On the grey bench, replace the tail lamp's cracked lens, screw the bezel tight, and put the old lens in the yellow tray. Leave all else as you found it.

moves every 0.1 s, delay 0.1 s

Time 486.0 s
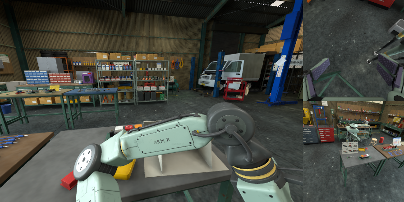C514 R568570284546583468433509426120e464563326 E492515

hold
R500497500
R500490500e500491500
R500482500e500482500
R500476500e500476500
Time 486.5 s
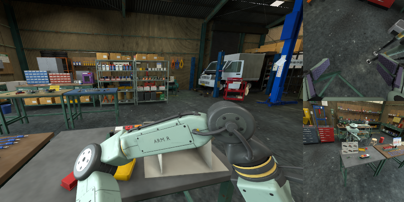C514 R568569284546583468433509426120e464563325 E492515

R500476500e501476500
R500478500e500478500
R500484500e499482500
R500494500
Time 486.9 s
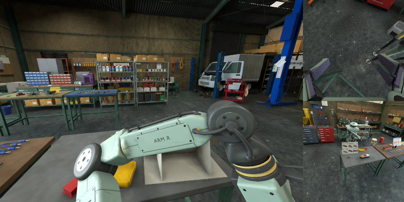C514 R568569284546583468433509426120e464564326 E492515

hold
R500500500
hold
hold
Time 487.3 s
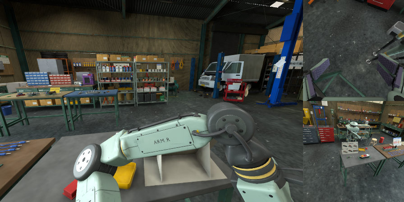C514 R568570284546583468433509426120e464563325 E492515

hold
B500498500
B500496499
B500493498
B501489497
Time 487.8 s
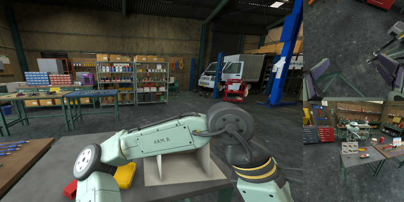C514 R568570284546583468433509426120e464563326 E492515

B501486497
B501484497
B501481496
B501478495
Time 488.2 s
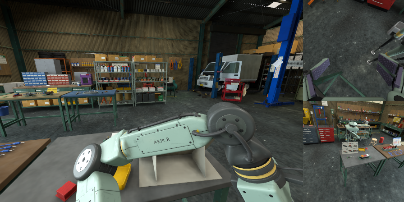C514 R568570284546583468433509426120e464563325 E492515

B501475495
B502473494
B502471494
B502468493
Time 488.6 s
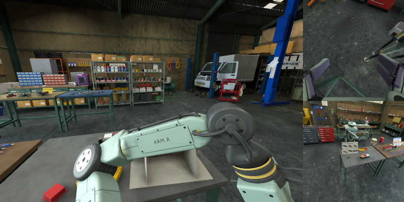C514 R568570284546583468433509426120e464563326 E492515

B501466493
B501464492
B502461491
B502459491
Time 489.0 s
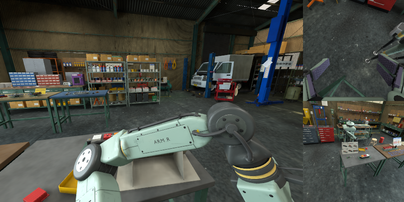C514 R568570284546583468433509426120e464563326 E492515

B502458491
B502458491
B502456490
B502454490
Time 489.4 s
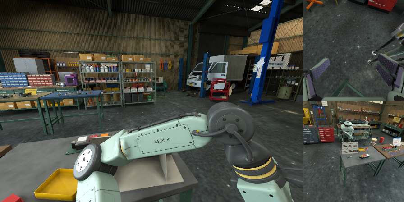C514 R568570284546583468433509426120e464563326 E492515

B503454490
B503454490
B502453490
B502451489
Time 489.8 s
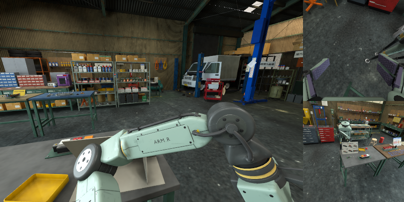C514 R568570284546583468433509426120e464563326 E492515

B502452489
B502452489
B502452490
B503454490
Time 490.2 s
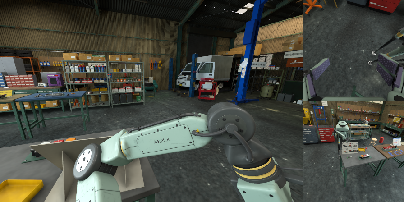C514 R568570284546583468433509426120e464563325 E492515

B503455490
B502455490
B502455491
B502457491
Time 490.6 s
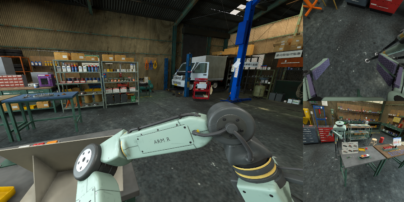C514 R568570284546583468433509426120e464563325 E492515

B502458491
B502460491
B502462491
B502464492
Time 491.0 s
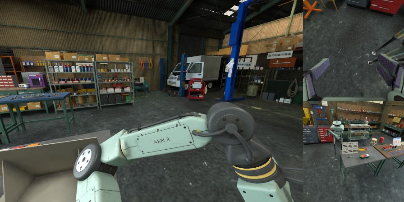C514 R568570284546583468433509426120e464563325 E492515

B502465493
B501467493
B501470493
B501473494
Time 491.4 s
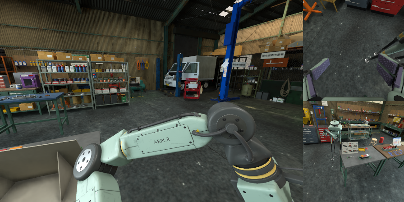C514 R568570284546583468433509426120e464563325 E492515

B502476495
B502478495
B501481496
B500484496
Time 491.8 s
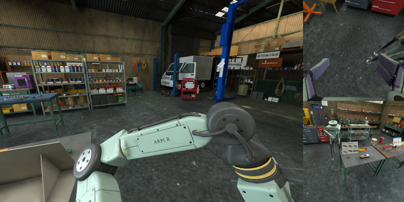C514 R568570284546583468433509426120e464563325 E492515

B500486497
B501489498
B501492499
B501495499
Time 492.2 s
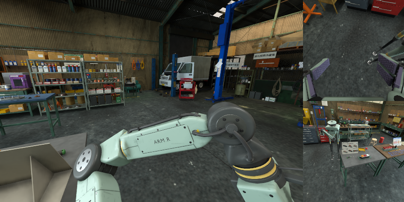C514 R568570284546583468433509426120e464563326 E492515

hold
B502499500
B505498502
B509496504
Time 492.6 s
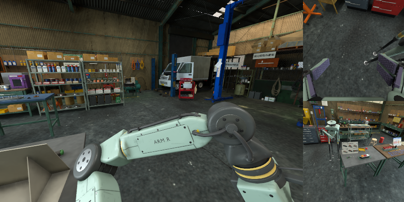C514 R568570284546583468433509426120e464563326 E492515

B514493506
B518491508
B522490510
B525488511
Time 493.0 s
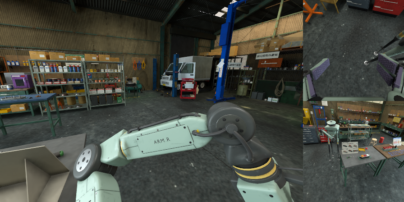C514 R568570284546583468433509426120e464563326 E492515

B529487512
B532485514
B536484515
B539482517
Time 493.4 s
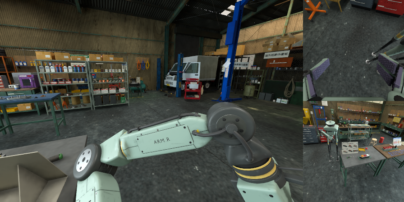C514 R568570284546583468433509426120e464563326 E492515

B543480518
B546479520
B549478521
B552476522
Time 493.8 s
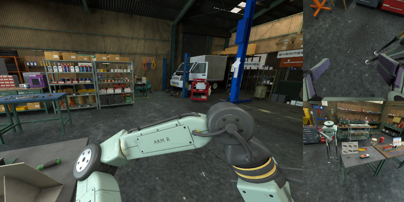C514 R568570284546583468433509426120e464563325 E492515

B554475523
B557474524
B559474525
B561473526
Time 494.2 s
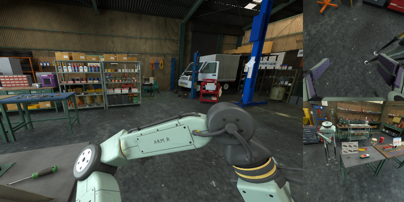C514 R568570284546583468433509426120e464563326 E492515

B564472528
B565471528
B566470528
B569469530
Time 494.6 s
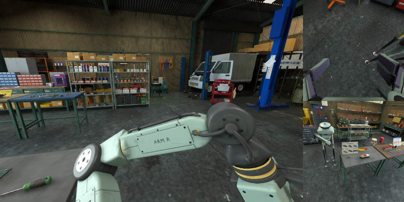C514 R568570284546583468433509426120e464563325 E492515

B569469530
B571468531
B571469530
B572468530
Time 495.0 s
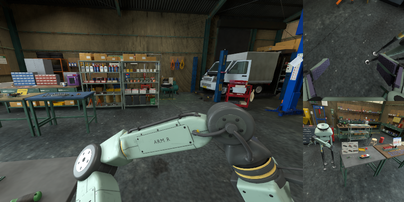C514 R568570284546583468433509426120e464563325 E492515

B573468531
B572468531
B571468531
B571468530
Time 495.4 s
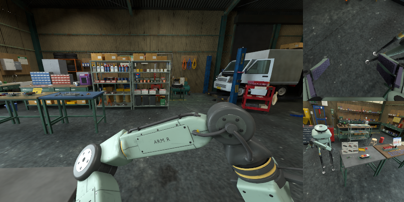C514 R568570284546583468433509426120e463563325 E492515

B571468530
B571469530
B570469530
B568470529
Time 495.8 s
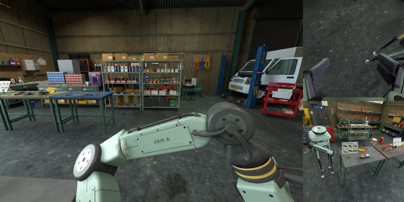C514 R568570284546583468433509426120e464563326 E492515

B567470529
B565471528
B564471527
B562472527
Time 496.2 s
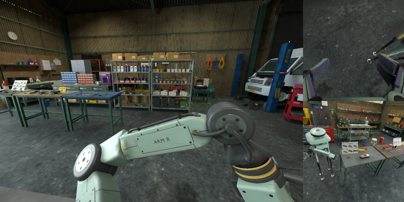C514 R568570284546583468433509426120e464563326 E492515

B558474525
B558474525
B555475523
B551477522
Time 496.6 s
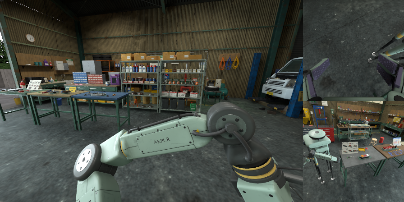C514 R568570284546583468433509426120e464563326 E492515

B549478521
B546479520
B543480519
B539482517
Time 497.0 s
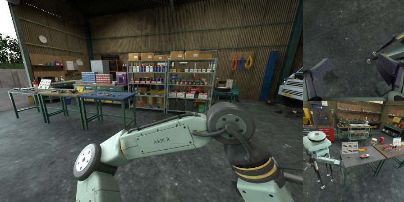C514 R568570284546583468433509426120e464563325 E492515

B536484515
B532485513
B528487512
B525488511
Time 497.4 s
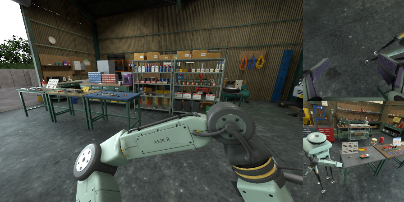C514 R568570284546583468433509426120e464563325 E492515

B522490510
B518492508
B513494506
B509495504
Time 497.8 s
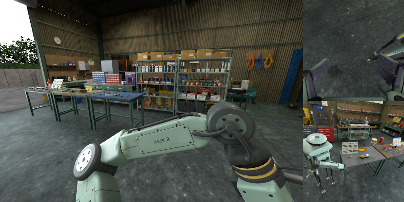C514 R568570284546583468433509426120e464563326 E492515

B506497502
hold
hold
hold
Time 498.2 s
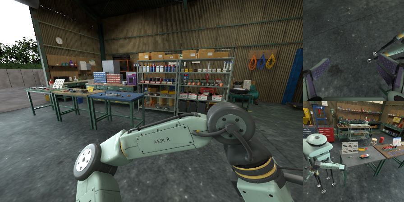C514 R568570284546583468433509426120e464563325 E492515

hold
hold
hold
hold
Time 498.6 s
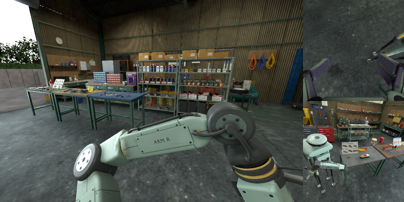C514 R568570284546583468433509426120e464563325 E492515

E504502
E523514
E554532
E588552
E613567
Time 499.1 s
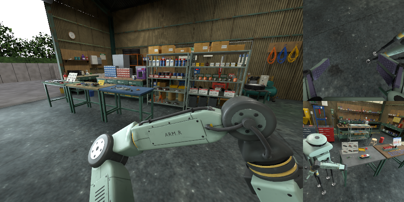C518 R574568276542583462425509435120e475562330 E499519

E624573
E615568
E588552
E553532
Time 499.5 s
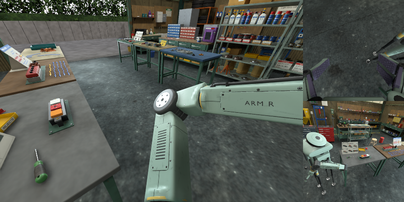C535 R587563240519583447403509478120e526556334 E527535

hold
hold
hold
hold
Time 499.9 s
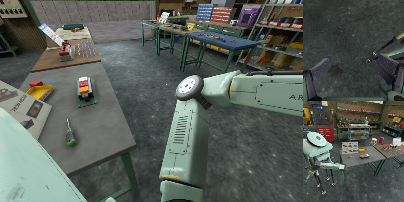C539 R588561230512583445401509491120e539555331 E535540

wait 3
B501499502
B503496505
B505494509
B507491512
B509489515
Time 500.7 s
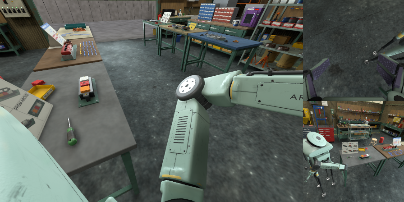C539 R588561230512583445401509491120e539555331 E535540

B511487518
B513485522
B515482525
B517480528
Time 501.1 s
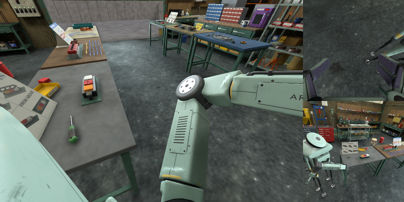C539 R588561230512583445401509491120e539555331 E535540

B518478531
B520476535
B522474537
B524472540
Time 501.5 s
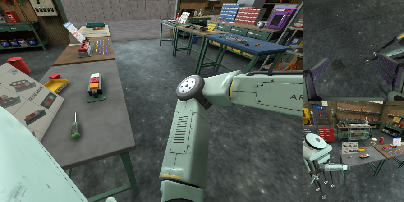C539 R588561230512583445401509491120e539555332 E535540

B526471542
B528469545
B529468547
B530465550
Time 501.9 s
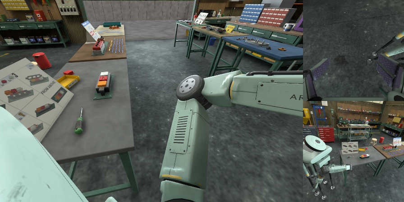C539 R588561230512583445401509491120e539555331 E535540

B531464552
B533463554
B535462556
B536460558
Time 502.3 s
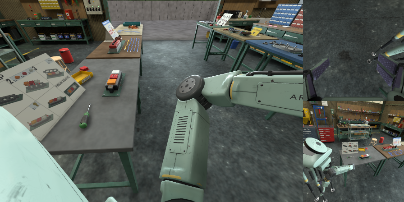C539 R588561230512583445401509491120e539555331 E535540

B537458560
B537458561
B538458563
B540457564
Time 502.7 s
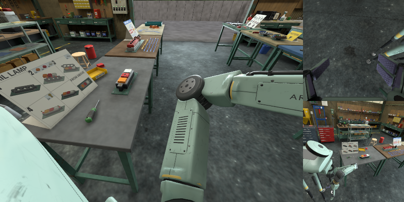C539 R588561230512583445401509491120e539555331 E535540

B540456564
B540455565
B541454567
B542454568
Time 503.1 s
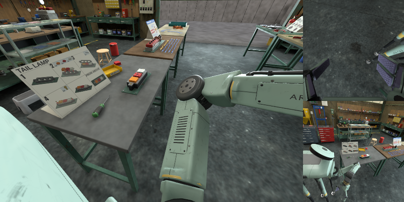C539 R588561230512583445401509491120e539555331 E535540

B541455566
B542454568
B541455566
B542454568
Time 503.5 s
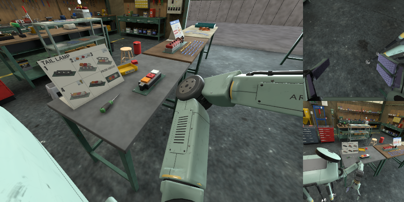C539 R588561230512583445401509491120e539555331 E535540

B541455566
B541455567
B541455566
B541455566
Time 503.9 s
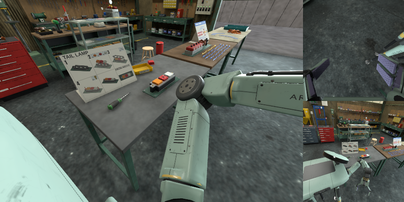C539 R588561230512583445401509491120e539555331 E535540

B539457563
B538457562
B537458561
B536459559
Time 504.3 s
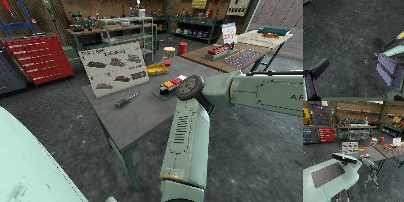C539 R588561230512583445401509491120e539555331 E535540

B536460558
B534462556
B533463554
B532464553
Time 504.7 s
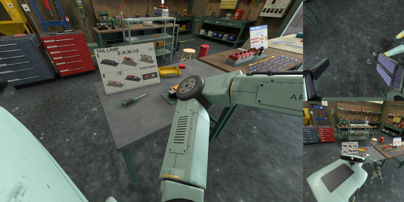C539 R588561230512583445401509491120e539555331 E535540

B530466549
B529467547
B528468546
B526470544
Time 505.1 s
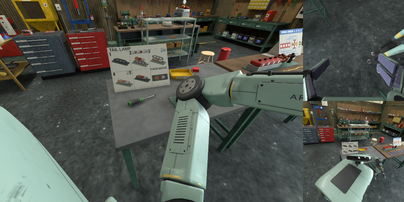C539 R588561230512583445401509491120e539555331 E535540

B524472541
B522474537
B521476534
B519478531
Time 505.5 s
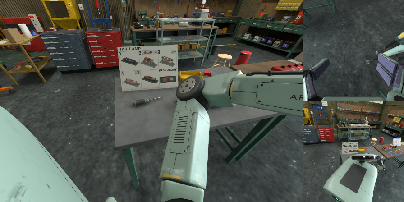C539 R588561230512583445401509491120e539555331 E535540

B518480529
B515482526
B513484522
B511486519
